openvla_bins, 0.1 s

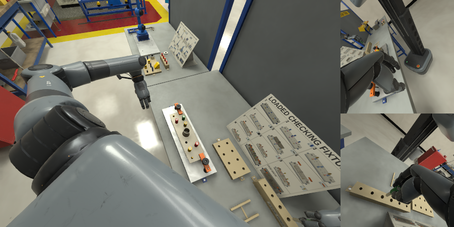R 496 387 429, 0 55 83, -98 14 -10, 10, tips 17 32 123, 25 60 125, 6 58 124, -13 41 58. L -163 -62 741, 0 55 84, -44 -75 49, 42, tips 17 -17 124, 26 -76 125, 6 -76 124, -13 -40 66. Base. Camera 728, 0 -55 -83

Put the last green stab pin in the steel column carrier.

116 112 122 128 128 128 0 128 128 128 128 128 128 128 128 128 128 128 128 128 128 128 128 128 128 113 128 128 128 128 128 128 128 128 128 128 128 128 128 128 128
